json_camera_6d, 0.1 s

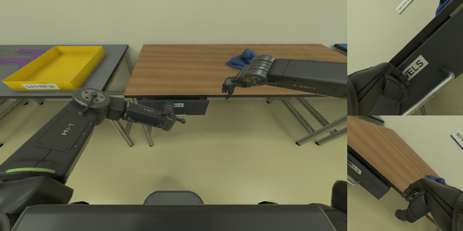R 249 -103 552, 0 62 78, 0 -78 62, 31, tips 13 18 104, 18 61 105, 4 62 105, -10 61 103, -23 63 92. L -16 -36 724, 0 18 98, 0 98 -18, 8, tips 12 -29 104, 18 -49 105, 4 -50 106, -10 -50 102, -23 -51 92. Base. Head 0 52. Camera 1271, 0 -62 -79
{"right": {"position": [0.249, -0.103, 0.552], "rotation": [-1.000, 0.003, -0.003, -0.004, -0.785, 0.620], "gripper": 0.031, "thumb": [0.013, 0.018, 0.104], "index": [0.018, 0.061, 0.105], "middle": [0.004, 0.062, 0.105], "ring": [-0.010, 0.061, 0.103], "little": [-0.023, 0.063, 0.092]}, "left": {"position": [-0.016, -0.036, 0.724], "rotation": [1.000, -0.002, 0.005, 0.003, 0.983, -0.183], "gripper": 0.008, "thumb": [0.012, -0.029, 0.104], "index": [0.018, -0.049, 0.105], "middle": [0.004, -0.050, 0.106], "ring": [-0.010, -0.050, 0.102], "little": [-0.023, -0.051, 0.092]}, "base": [0.000, 0.000, 0.000], "head": [0.000, 0.900]}

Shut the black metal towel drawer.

{"right": {"position": [0.249, -0.103, 0.552], "rotation": [-1.000, 0.003, -0.002, -0.004, -0.785, 0.620], "gripper": 0.031, "thumb": [0.013, 0.017, 0.105], "index": [0.018, 0.061, 0.105], "middle": [0.004, 0.062, 0.105], "ring": [-0.010, 0.061, 0.103], "little": [-0.023, 0.063, 0.092]}, "left": {"position": [-0.016, -0.036, 0.733], "rotation": [1.000, -0.001, 0.004, 0.002, 0.982, -0.187], "gripper": 0.008, "thumb": [0.012, -0.029, 0.104], "index": [0.017, -0.049, 0.105], "middle": [0.004, -0.051, 0.106], "ring": [-0.010, -0.050, 0.102], "little": [-0.023, -0.051, 0.092]}, "base": [0.000, 0.000, 0.000], "head": [-0.002, 0.900]}
